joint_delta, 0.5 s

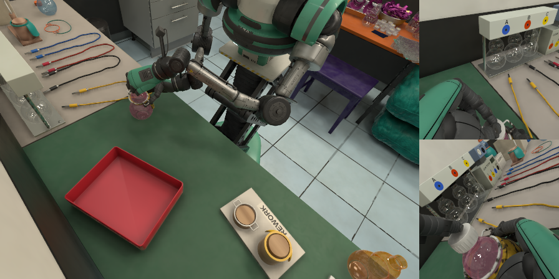R joints -2 13 -34 117 -63 -81 152, 474 -179 90, 94 1 -35, 0 -100 -3, 68, tips 8 18 123, 21 91 125, 4 110 124, -13 111 120, -30 106 101. L joints 51 9 -54 97 38 -63 57, 479 -179 169, -16 -57 -81, -95 32 -3, 0, tips 19 -41 123, 17 -53 124, 7 -44 72, -9 -41 64, -21 -40 58. Torso joints 254. Base. Camera 821 394 711, -50 -33 -80, -66 75 10

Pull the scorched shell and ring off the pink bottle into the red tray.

R502500502506501500495486t510528494i498472498m500500500r499493501l501499501 L495499492488497500497500t497503501i499497501m500500500r500500500l500500501 B500500500
